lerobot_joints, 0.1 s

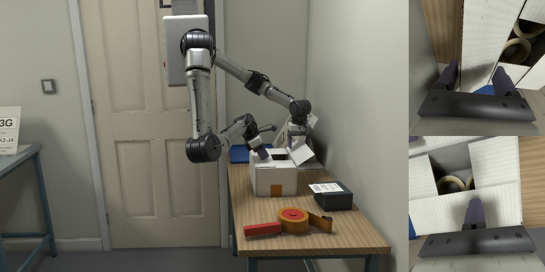R joints -3 27 -50 122 -11 -83 61, 315 -125 159, 50 -4 -87, -8 -100 0, 0. L joints 55 5 -87 71 57 -80 -27, 491 -51 177, 0 0 -100, -100 9 0, 70. Torso joints 561. Base. Camera -1 -1539 680, 4 96 -28, 100 -5 -4
{"right_j1.pos": -3.3, "right_j2.pos": 27.3, "right_j3.pos": -50.3, "right_j4.pos": 121.8, "right_j5.pos": -11.5, "right_j6.pos": -83.0, "right_j7.pos": 60.6, "right_grip.pos": 0, "left_j1.pos": 55.3, "left_j2.pos": 4.7, "left_j3.pos": -86.6, "left_j4.pos": 71.0, "left_j5.pos": 56.9, "left_j6.pos": -79.6, "left_j7.pos": -26.6, "left_grip.pos": 74, "t1.pos": 561.0, "forward.pos": 0.0, "left.pos": 0.0, "turn_left.pos": 0.0}

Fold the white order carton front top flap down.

{"right_j1.pos": -3.3, "right_j2.pos": 27.2, "right_j3.pos": -50.3, "right_j4.pos": 121.2, "right_j5.pos": -11.7, "right_j6.pos": -82.5, "right_j7.pos": 60.7, "right_grip.pos": 0, "left_j1.pos": 55.6, "left_j2.pos": 6.7, "left_j3.pos": -86.9, "left_j4.pos": 75.5, "left_j5.pos": 56.9, "left_j6.pos": -80.9, "left_j7.pos": -24.3, "left_grip.pos": 74, "t1.pos": 560.5, "forward.pos": 0.0, "left.pos": 0.0, "turn_left.pos": 0.0}
